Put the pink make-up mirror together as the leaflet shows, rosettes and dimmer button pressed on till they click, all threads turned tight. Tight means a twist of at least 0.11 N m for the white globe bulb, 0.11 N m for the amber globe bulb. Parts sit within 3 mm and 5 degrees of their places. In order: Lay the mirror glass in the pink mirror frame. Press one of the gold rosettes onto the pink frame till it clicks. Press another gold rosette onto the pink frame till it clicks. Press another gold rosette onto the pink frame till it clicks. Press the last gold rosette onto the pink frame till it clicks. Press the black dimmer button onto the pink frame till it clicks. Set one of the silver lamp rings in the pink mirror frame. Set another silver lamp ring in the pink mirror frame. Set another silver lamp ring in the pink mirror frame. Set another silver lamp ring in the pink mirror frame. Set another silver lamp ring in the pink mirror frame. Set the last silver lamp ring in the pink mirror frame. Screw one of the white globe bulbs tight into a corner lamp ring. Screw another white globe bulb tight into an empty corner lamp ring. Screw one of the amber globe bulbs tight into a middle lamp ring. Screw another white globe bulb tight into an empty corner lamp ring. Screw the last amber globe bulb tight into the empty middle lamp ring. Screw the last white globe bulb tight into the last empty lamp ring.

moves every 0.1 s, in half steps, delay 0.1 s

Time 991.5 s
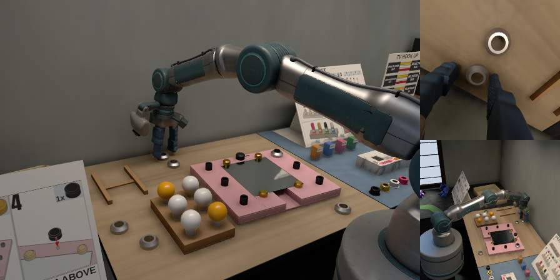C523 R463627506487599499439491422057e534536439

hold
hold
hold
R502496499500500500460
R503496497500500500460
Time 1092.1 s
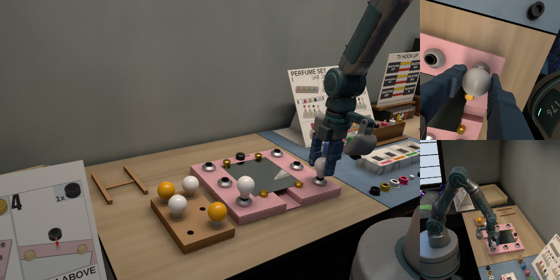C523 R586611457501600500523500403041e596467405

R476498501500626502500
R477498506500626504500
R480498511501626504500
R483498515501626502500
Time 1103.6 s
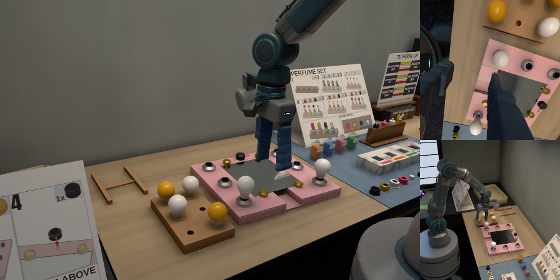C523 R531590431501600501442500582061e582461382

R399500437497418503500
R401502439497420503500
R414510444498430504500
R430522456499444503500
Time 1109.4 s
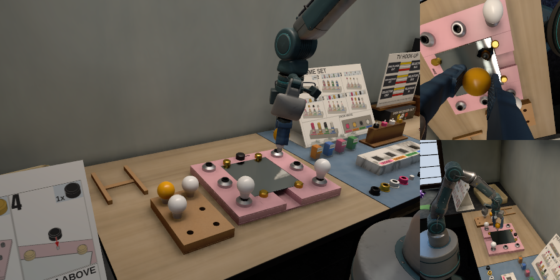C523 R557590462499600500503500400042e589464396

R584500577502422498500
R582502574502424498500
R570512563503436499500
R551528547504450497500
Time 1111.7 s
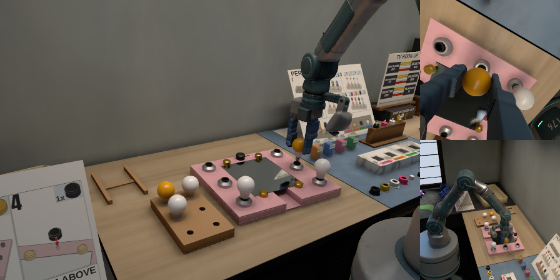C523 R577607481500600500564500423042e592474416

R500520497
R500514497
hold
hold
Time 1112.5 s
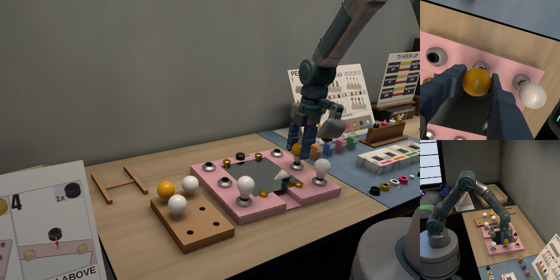C523 R575610480501600501526500403042e590475417

R476502500500626502500
R476502506500626502500
R480502510499626503500
R483502514499628503500
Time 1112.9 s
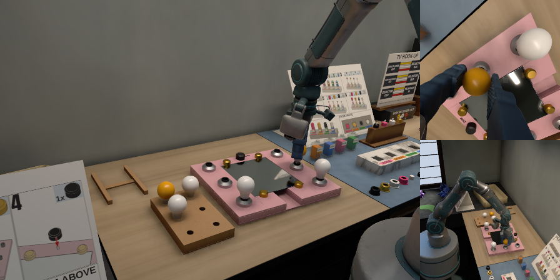C523 R570610481501600500432501427042e588476418

R487502518501628501500
R491502520501628503500
R496502520501626503500
R501502520502626502500
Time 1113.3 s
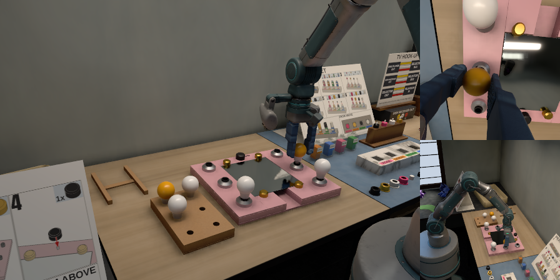C523 R568610485501600499400501497042e587478421

R507502520502628502500
R512502517502628501500
R515502514503628501500
R518502511501628499500
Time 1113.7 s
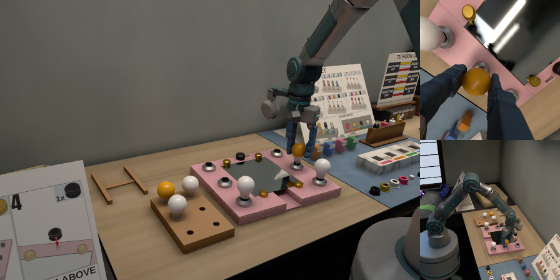C523 R571610489500600499443501582042e589480423

R521502505501628498500
R523502501501628498500
R523502495500628498500
R521502490500628498500
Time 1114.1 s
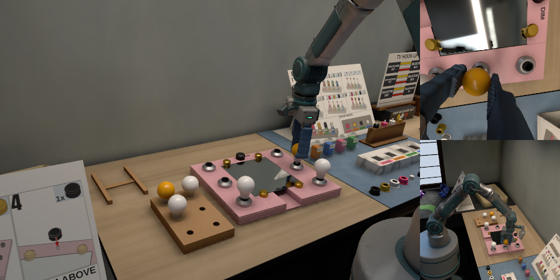C523 R575611490499600499518501598042e591479423

R519502486499626498500
R515502482499618498512
R508502488499578499500
hold
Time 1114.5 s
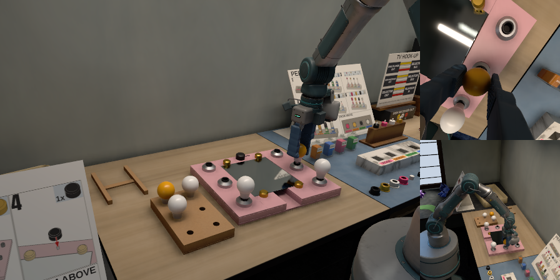C523 R578611488499600501587500549046e593478422

R500500496498506499500
R499498497500492500500
R497496505500450500500
R491496516501404498500
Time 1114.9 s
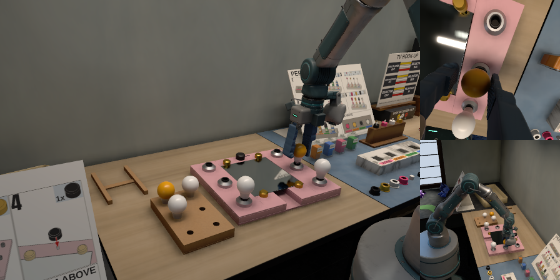C523 R578611488499600500582501557054e592478422

R483498517501380498500
R476498512500374500500
R473498505501374502500
R473496500503374501500
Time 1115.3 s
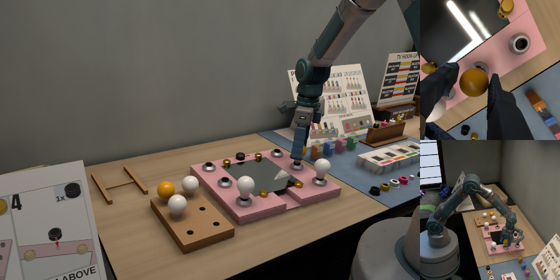C523 R574611491500600499509501600054e590480424

R475498492502374500500
R476498487500374500500
R477498481500374500500
R482498476501374503500
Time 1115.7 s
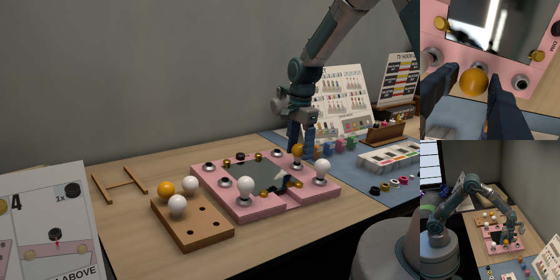C523 R569611490501600500436501577054e587480423

R488496473501374501500
R493496472500374500500
R499498471500374500500
R505498471500374500500
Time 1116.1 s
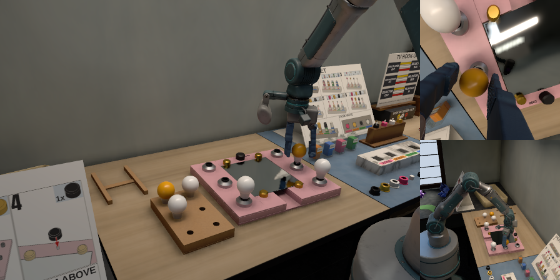C523 R567611485500600500400500498054e587478420

R514498474500374500500
R517496477500374500500
R521498483500374500500
R524498485500374500500
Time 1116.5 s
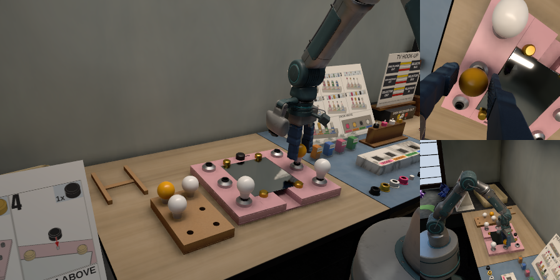C523 R570611479500600500449500414054e589475418

R527498491500374500500
R528498497499374498500
R527498506500374498500
R523498509500378500500
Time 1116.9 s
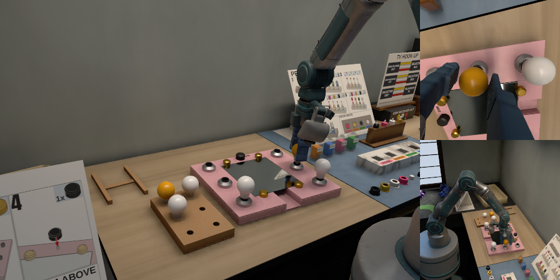C523 R575611479500600500524500403054e591475417

R515498510500404500500
R508498510501434498480
R502498507501466499500
hold
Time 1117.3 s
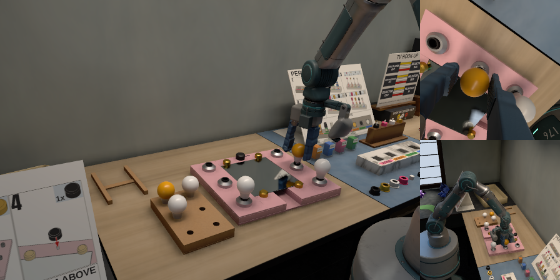C523 R578611481500600500577500436054e592476419

hold
hold
hold
hold
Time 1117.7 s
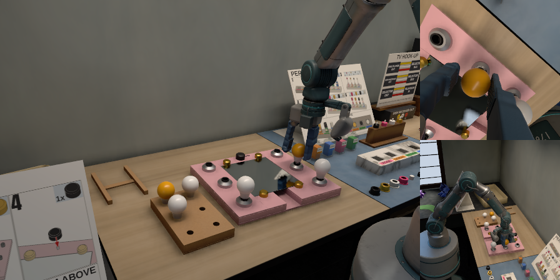C523 R578611481500600500577500436042e592476419

hold
R499496496500508500500
R492496491500550500500
R485498486500596500490
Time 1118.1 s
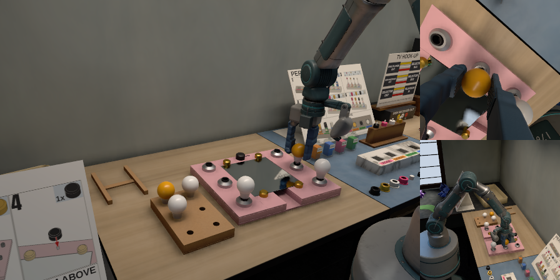C523 R577611481500600500574500432042e592475418

R480498487500620500500
R477498491499624502500
R476498496499626504500
R476498502500626504500
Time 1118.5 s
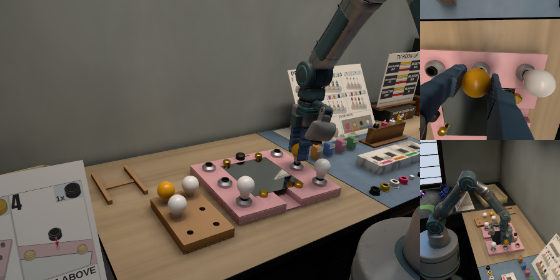C523 R573611480501600500487500401041e589475418

R477498507500626502500
R480496509501626502500
R484496515501626502500
R488496519501626501500
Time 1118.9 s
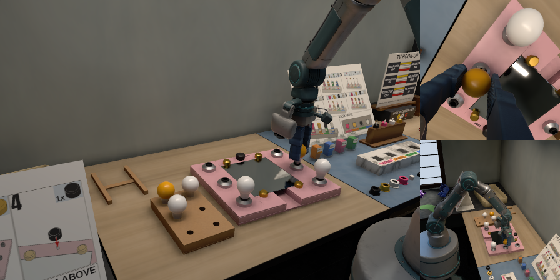C523 R569612482501600499415500448041e587477419

R492496521502626501500
R497496522502626501500
R504496521502628500500
R508496519502628500500
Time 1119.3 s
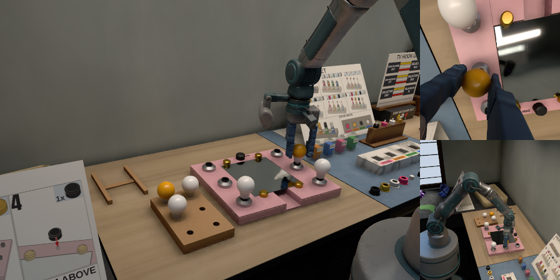C523 R568612487500600499406501534041e587479422

R512496517502626499500
R516496514502626499500
R520496508501626499500
R523496505501626498500
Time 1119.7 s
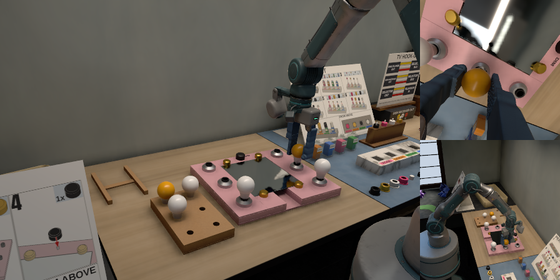C523 R571612490499600499457500590041e589480424

R523496500501626498500
R523496494498626498500
R521496489498626498500
R518496485499618498500
